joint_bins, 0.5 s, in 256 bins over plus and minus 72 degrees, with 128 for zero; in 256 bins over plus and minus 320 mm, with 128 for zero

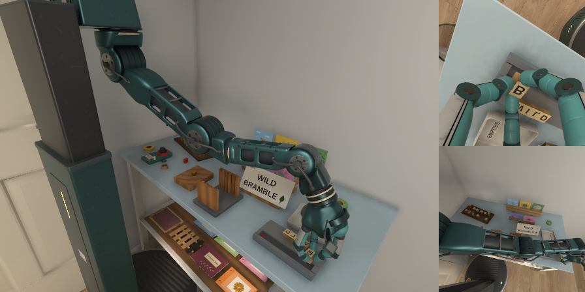R joints 84 55 43 -10 -58 -164, 128 -632 68, 0 -1 -100, 14 99 -1, 14, tips 0 -6 152, 17 10 153, -17 10 153. Torso joints 631. Camera -330 -689 538, 72 55 -42, 62 -79 2

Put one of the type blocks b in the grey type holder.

127 131 116 121 135 139 1 128 128 128 128 128 128 128 128 128 128
